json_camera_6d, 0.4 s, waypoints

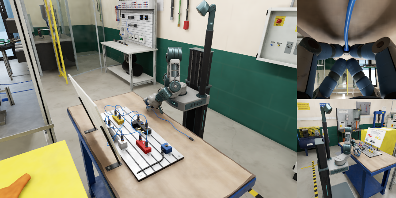R 1 46 1457, -42 31 85, -84 -49 -24, 13, tips 0 -20 155, 19 0 155, 0 12 151, -12 0 151. Base. Camera 706, -1 -90 -43
{"arm": {"position": [0.001, 0.046, 1.457], "rotation": [-0.341, 0.817, -0.465, -0.841, -0.486, -0.238], "gripper": 0.013, "thumb": [0.000, -0.020, 0.155], "index": [0.019, 0.000, 0.155], "middle": [0.000, 0.012, 0.151], "ring": [-0.012, 0.000, 0.151]}, "base": [0.000, 0.000, 0.000]}

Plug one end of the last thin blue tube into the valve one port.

{"arm": {"position": [-0.007, -0.006, 1.382], "rotation": [-0.214, 0.719, -0.661, -0.824, -0.496, -0.274], "gripper": 0.014, "thumb": [0.000, -0.017, 0.154], "index": [0.015, 0.000, 0.152], "middle": [0.000, 0.015, 0.153], "ring": [-0.014, 0.000, 0.153]}, "base": [0.000, 0.000, 0.000]}
